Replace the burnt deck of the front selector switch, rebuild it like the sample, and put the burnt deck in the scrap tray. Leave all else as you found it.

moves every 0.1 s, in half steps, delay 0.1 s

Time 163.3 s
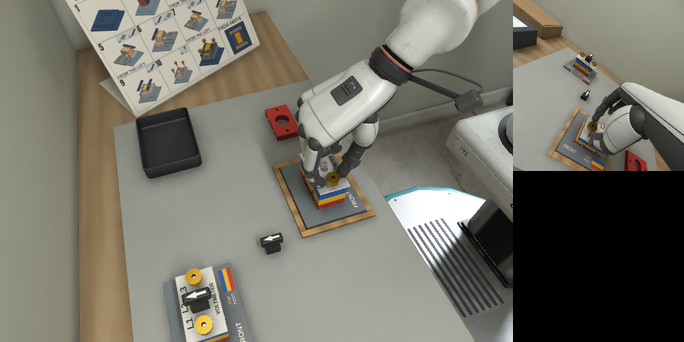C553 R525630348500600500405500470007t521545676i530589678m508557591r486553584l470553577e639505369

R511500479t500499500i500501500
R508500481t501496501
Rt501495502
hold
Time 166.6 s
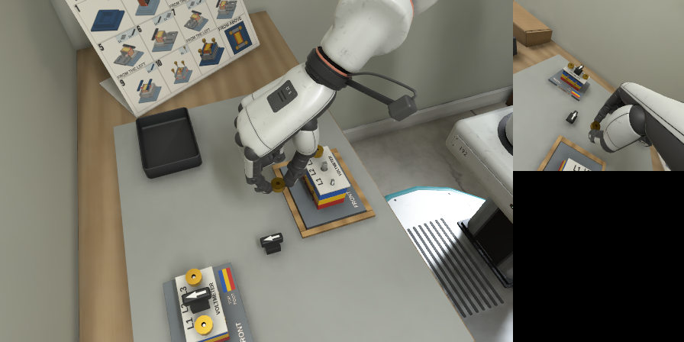C553 R499627337502600501405502470006t521548677i522587678m509564589r485560580l469559573e614507365

R475576494
R492574499
R502564499
R503550500
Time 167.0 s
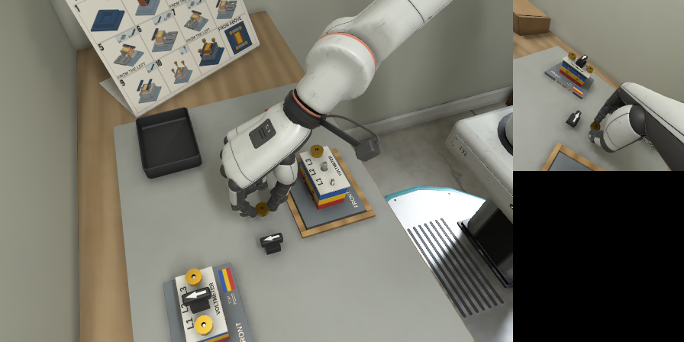C553 R495643336501600500405501470006t521548677i522587678m509564589r485560580l469559573e601511363

R503534500
R504522502
R501508502
hold
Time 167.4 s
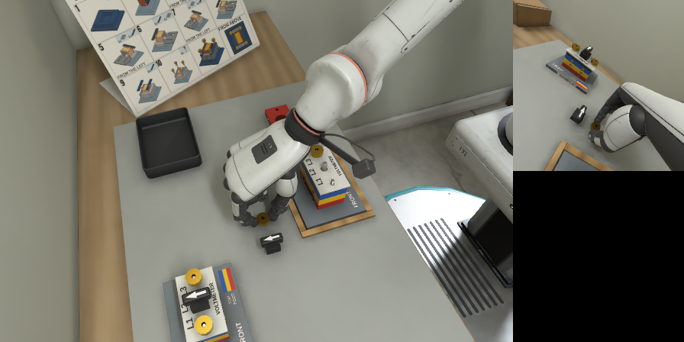C553 R495649336500600500405500470006t521548677i522587678m509564589r485560580l469559573e598512363

hold
R501498502
hold
hold
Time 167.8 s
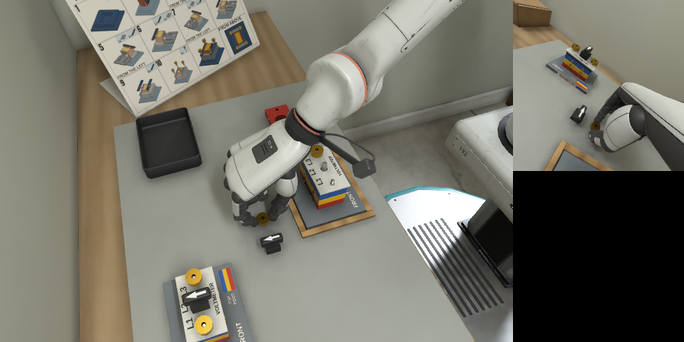C553 R495648336500600500405500470006t521548677i522587678m509564589r485560580l469559573e598512363

hold
Rt500512497i502489497r500501499
Rt500506499i501495499
Rt501500500i500501500r500499500
Rt500499500r500499500
Rt500498500i499501500
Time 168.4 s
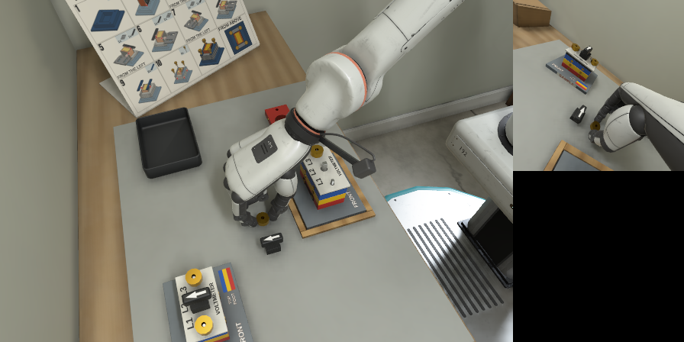C553 R495648336500600500405500470008t522547677i522588678m509564589r486560580l469559573e598512363

Rt500498500i500502500
Rt500497500i500503500
Rt500489500i500510500m500501505r500499502l500500503
Rt500488499i499508500m500500507r501498509l500497507
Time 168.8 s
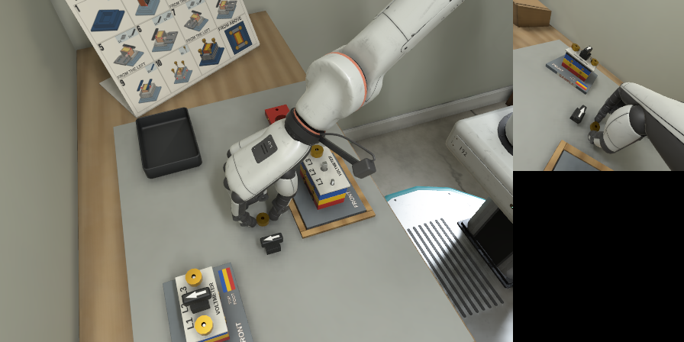C553 R495648336500600500405500470012t521544677i522591678m509564590r486560580l469559573e598512363

Rt500490499i499506500m500498511r500500507l500498504
Rt500499500i499503500m500499506r500499504l501498506
R502490499t500502500r499500503l501499505
R503474500t500503500i500501500m500500503l502498504
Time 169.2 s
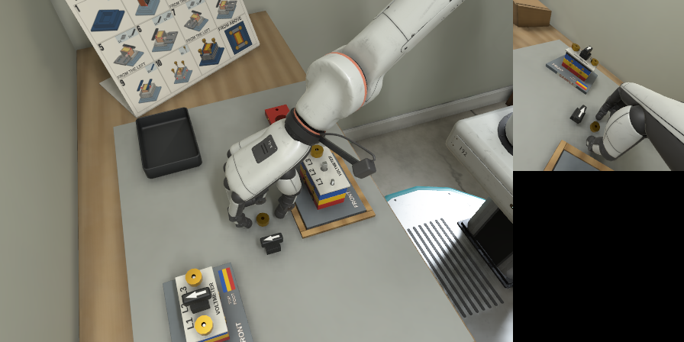C553 R495648336500600500405500470026t521533676i521599678m509562600r486559588l469557579e598512363

R501456502t500502500i500498500m500499505r500500503l501500502
R502440503i500496500r500500503l501500502
R504432505
R511424514i500498500r500499502l500500501
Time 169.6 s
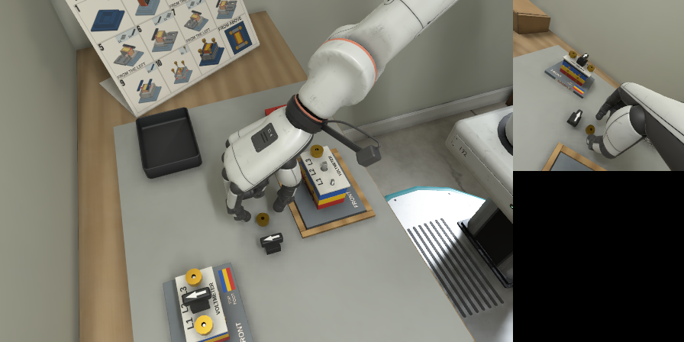C553 R495640336500600500405500470022t522536676i521598678m509561604r486558592l470556584e604510364

R523422527
R539438548
R555464566
R563486576
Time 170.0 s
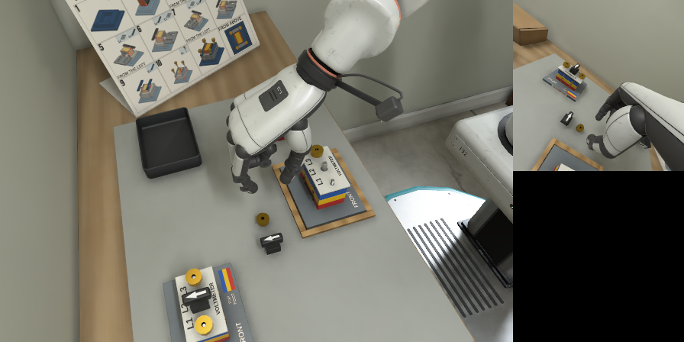C553 R502624343499600500405499470022t522536677i521597678m509561605r486557594l470555585e622506367

R566496580
R568502579
R569504581
R559516571
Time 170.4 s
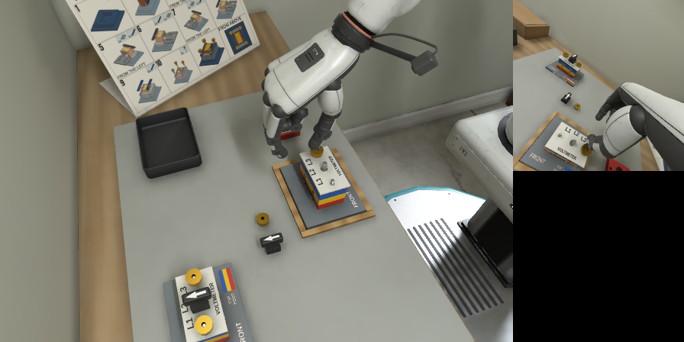C553 R516623360499600500405499470022t522536677i521597678m509561605r486557594l470555585e636505368

R545528556
R525534533
R511530514
R504520505
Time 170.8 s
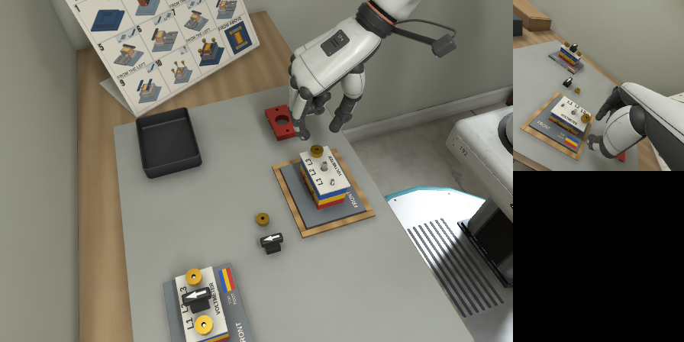C553 R523627370499600499405499470021t521536677i521597678m509561605r486557594l470555585e637505367

hold
hold
hold
Rt500506500i502496500m499499497r500500497l500500497
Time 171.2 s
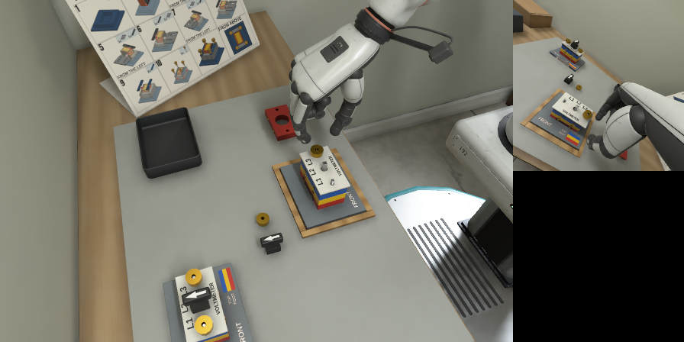C553 R524629370500600500405500470021t521536677i521597678m509561605r486557594l470555585e636505367

hold
Rt500505500i502496500m499499497r500500497l500500497
Ri502496499m499500497r500499497l501500498
Rm499500497
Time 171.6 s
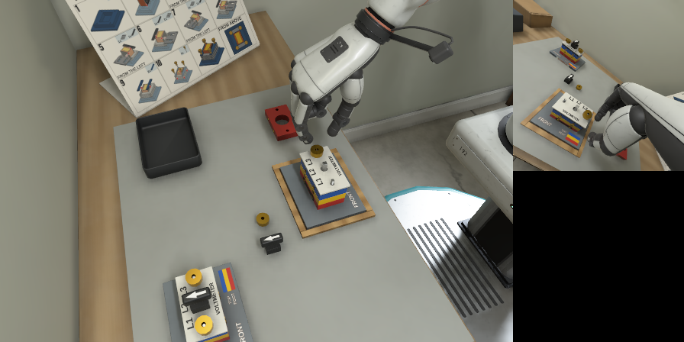C553 R524629370500600500405500470013t522542677i524592678m508560601r486557590l469556582e636505367

Ri501498500m500500497r500499498l501499498
Ri501500500m500500497r500499498
Ri501500500m500500497r500499498
Ri501500500m500499497r500499498l501499498
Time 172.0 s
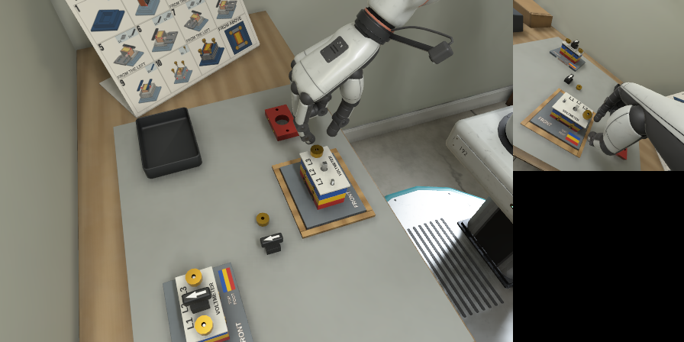C553 R524629370500600500405500470011t522543677i526590678m508560597r486555587l470555579e636505367

Ri501500500r500499498
Ri501500500m500499498r500499498
Ri501500500m500499498r500499498
R499500496i503500500m500498496
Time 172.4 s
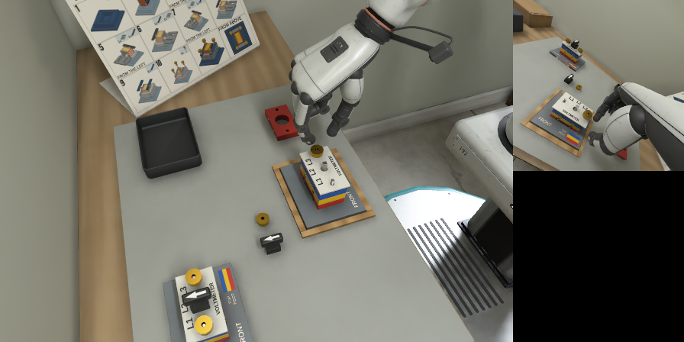C553 R524629370500600500405500470010t522543677i527590678m508559594r486554585l470554577e636505367

R492502473
R489502453
R510502447i501500501
R531500451
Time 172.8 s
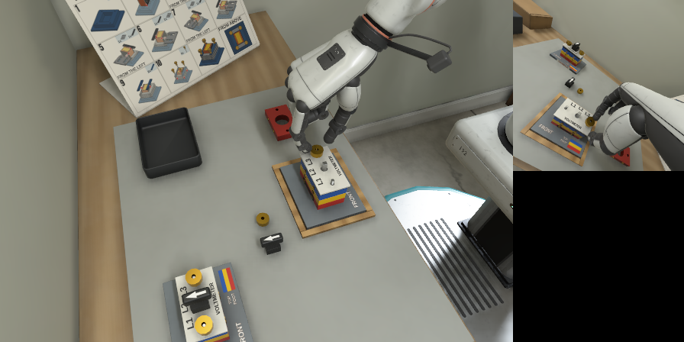C553 R523630363500600501404500470012t522543677i530594679m508557591r486554584l470554577e636505368

R496498455i501493500
R451498462i500491499
R458502497i500498499
R493502538i499502499
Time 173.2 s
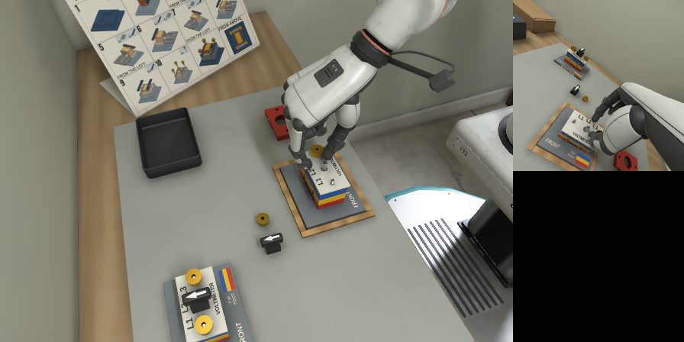C553 R518630356501600501405501470008t525542677i530585678m508557590r486554584l470554577e632505368

R488498554t497502500i499504500
R472496552t491502500
R504496548t490511498
R549498538t495516496
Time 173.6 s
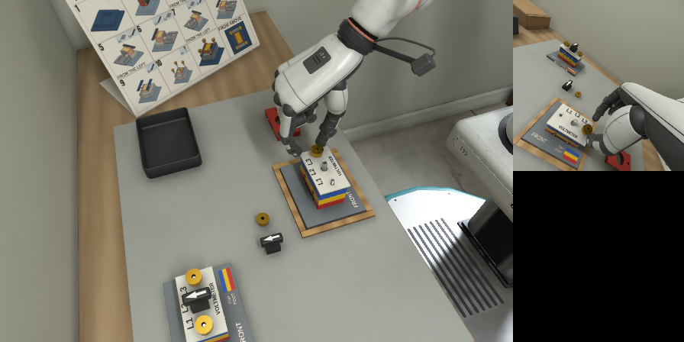C553 R517630367500600500405500470009t520543677i529589678m508557590r486554584l470554577e630505369

R544500502t501504499
R511502464t503497501
R512502450t504494501i501500500
R529500453t502496501i502496499
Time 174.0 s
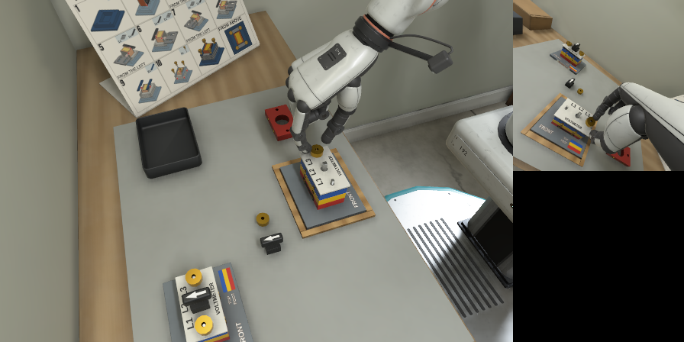C553 R523630363500600500404500470009t521545676i529594679m508557590r486554584l470554577e636505368

R496498455i502492498
R451500462i500489497
R458502497i499499500
R491500537i499504501
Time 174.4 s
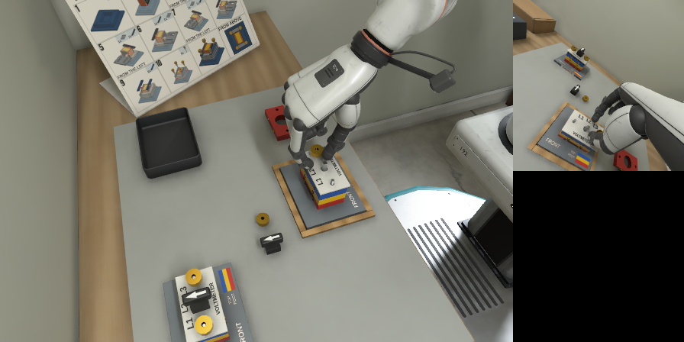C553 R519630356500600501405501470007t523543677i531584676m508557590r486554584l470554577e634505368

R488496554
R472496552t491501499
R502496549t490509497
R549498538t495515495
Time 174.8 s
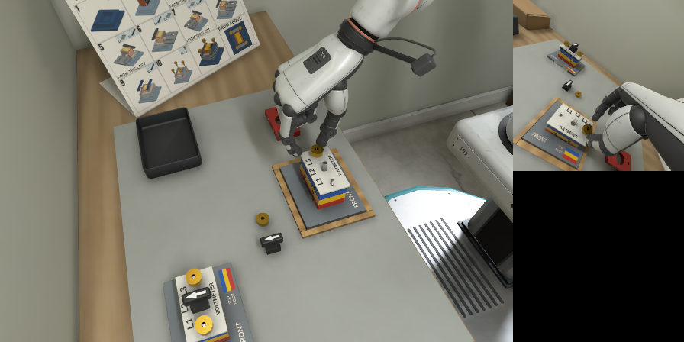C553 R517630367500600500405500470009t520543676i530589678m508557590r486554584l470554577e630505369

R543500500t500505499
R509500463t503498501
R512502450t503495502
R529502453i501496500
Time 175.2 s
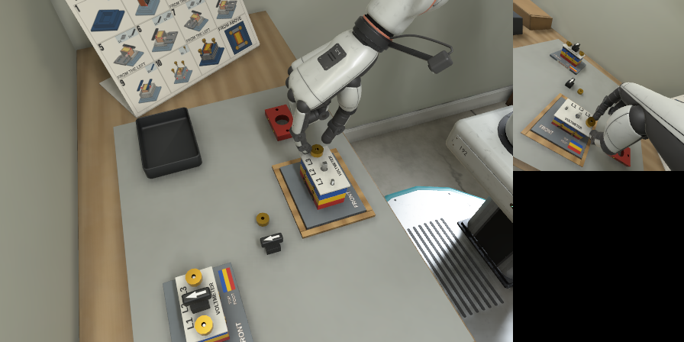C553 R523630363500600500404500471009t521545676i530594679m508557590r486554584l470554577e637505368

R496498455i500492499
R451498462t500499501i499490498
R459500499i499499500
R491502537i500503500
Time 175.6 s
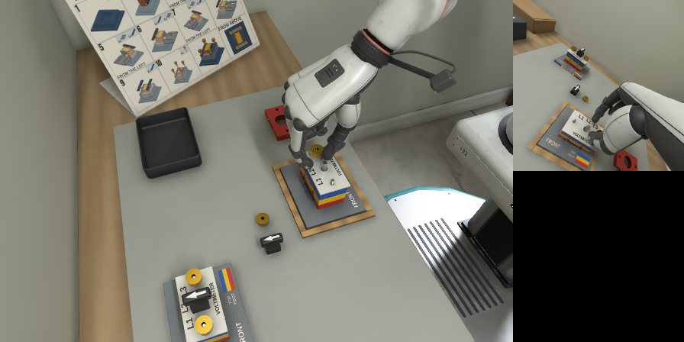C553 R519630356500600501405501470007t522543677i530585677m508557590r486554584l470554577e634505368

R487496552t497501499i500505500
R472496552t491501498i500503500
R502496549t490509497
R549498538t495515496
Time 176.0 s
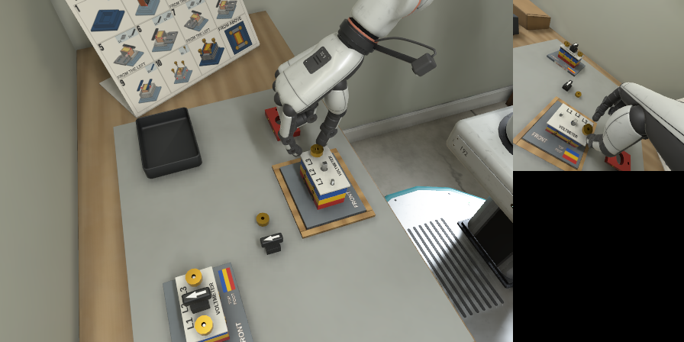C553 R516630366500600500405500470012t521540676i529590678m508557590r486554584l470554577e629505369

R544500502t500504500
R509500466t503498501
R512502450t504495502i501499500
R529502453i502495500
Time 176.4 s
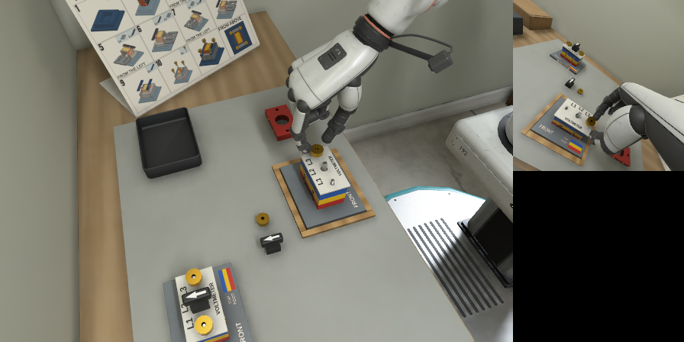C553 R523630363500600500404500471009t521545676i529594679m508557590r486554584l470554577e637505368

R495498456t501498501i502490499
R449498463i500488497
R458500497i499499499
R492502536i499505501
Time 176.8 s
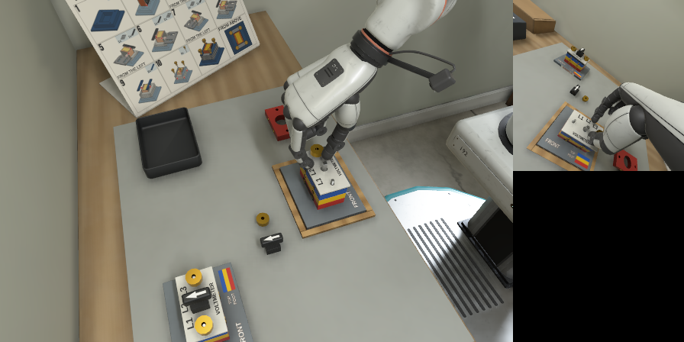C553 R519630357501600501405501470007t525542677i530583677m508557590r486553584l470554577e632505368

R487496552t497502499
R472498552t491502499i500503501
R502498549t490509497
R549498538t495515496i500501500
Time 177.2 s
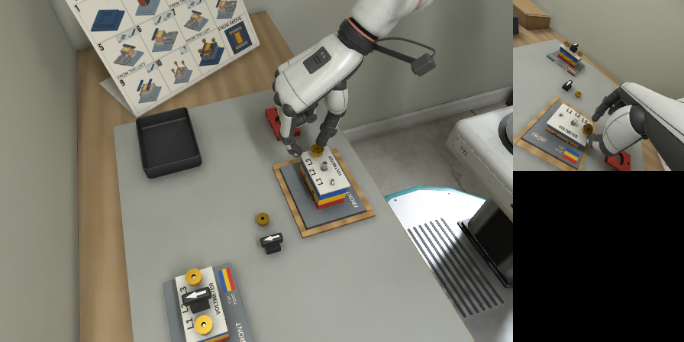C553 R517630367501600500405500470009t520543676i530589678m508557590r486553584l470554577e630505369

R544498502t500505499
R509500463t503498501
R512502450t503495502
R529500453t502496501i500495498
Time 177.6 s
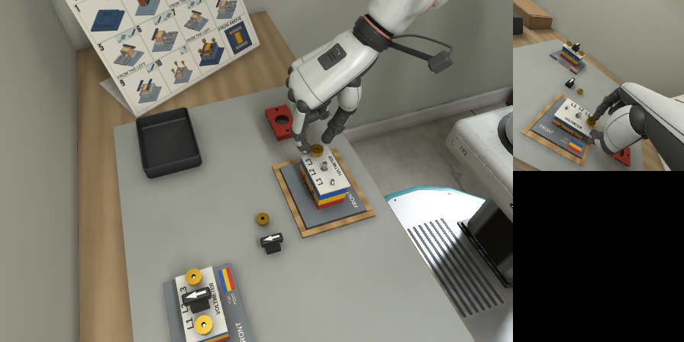C553 R522630364500600500404500470007t521546676i530593679m508557590r486553584l470554577e635505368

R496498455i500491497
R451500462i500488496
R458500497i500498500
R491500537i500504502
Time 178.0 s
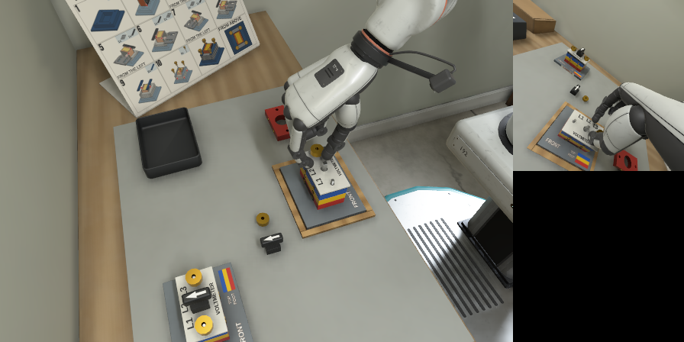C553 R519630357501600501405501470007t525543677i530583676m508557590r486553584l470554577e632505368

R487496552t497501500i500506502
R472496552t491501500
R502496549t490509499
R549498541t495515497
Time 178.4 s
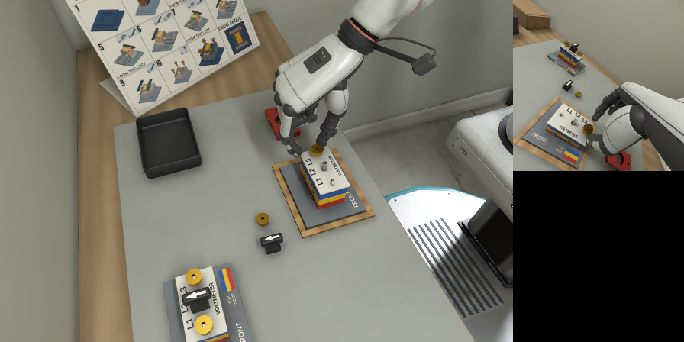C553 R516630366500600500405500470012t521540677i530589678m508557590r486553584l470554577e629505369

R551500524t501504499
R520500510t503498500
Rt503495501
hold
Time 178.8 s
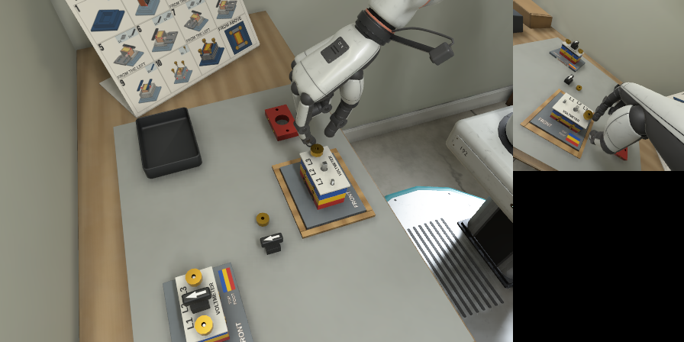C553 R524630370499600500405499470007t521546676i530590678m508557590r486553584l470554577e636505367

R499498496t501498500
R492500476
R490500454
R511500449i500501501
